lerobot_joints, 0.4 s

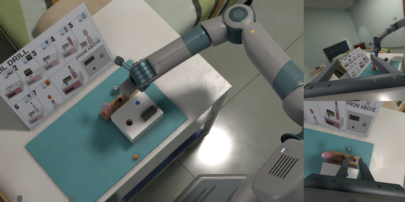R joints 75 23 -92 98 -121 81 77, 649 -57 99, 28 0 -96, 2 -100 0, 37. L joints 3 33 47 122 105 -81 134, 490 414 388, 70 -71 -7, -70 -68 -21, 128. Torso joints 721. Camera 178 327 1721, 22 -23 -95, -72 -70 1
{"right_j1.pos": 74.9, "right_j2.pos": 23.0, "right_j3.pos": -91.6, "right_j4.pos": 98.3, "right_j5.pos": -120.9, "right_j6.pos": 80.7, "right_j7.pos": 77.0, "right_grip.pos": 29, "left_j1.pos": 3.0, "left_j2.pos": 33.0, "left_j3.pos": 46.8, "left_j4.pos": 122.2, "left_j5.pos": 104.6, "left_j6.pos": -80.7, "left_j7.pos": 134.4, "left_grip.pos": 100, "t1.pos": 721.0}

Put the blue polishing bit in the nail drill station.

{"right_j1.pos": 74.3, "right_j2.pos": 23.0, "right_j3.pos": -91.9, "right_j4.pos": 97.9, "right_j5.pos": -121.7, "right_j6.pos": 79.9, "right_j7.pos": 77.0, "right_grip.pos": 29, "left_j1.pos": 3.0, "left_j2.pos": 33.0, "left_j3.pos": 46.8, "left_j4.pos": 122.1, "left_j5.pos": 104.6, "left_j6.pos": -80.7, "left_j7.pos": 134.3, "left_grip.pos": 100, "t1.pos": 721.1}
